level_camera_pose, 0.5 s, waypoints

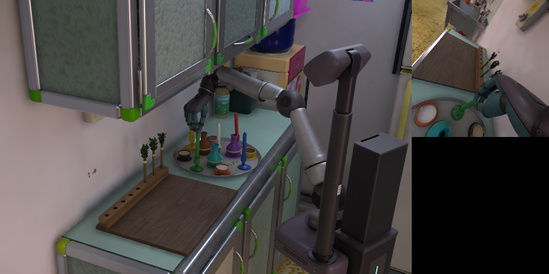R -9 793 1835, 2 100 -5, -68 -3 -73, 0, tips 15 38 124, 24 53 125, 6 52 125, -10 40 65, -21 39 59. Base. Camera 976, 1 41 91, 100 -3 0
R498698709502600495432497427000t500500500i500500500m500500500r500500500l500500500 B500500500

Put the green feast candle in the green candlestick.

R498703709t500507498i500498499m500496499r500500496l501500496
